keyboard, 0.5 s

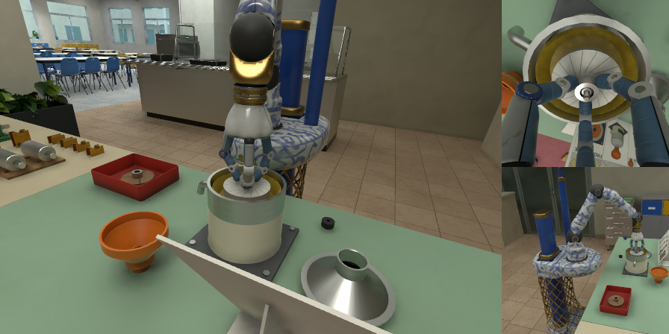R 1 241 472, -1 100 -1, 89 0 -45, 26, tips 0 -19 146, 19 12 146, -19 11 147. Base. Camera 400, 2 42 91, 100 -4 0

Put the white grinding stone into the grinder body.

> d3 r39 w2 z27 thumb 0 -18 0 index 13 8 1 middle -13 7 1
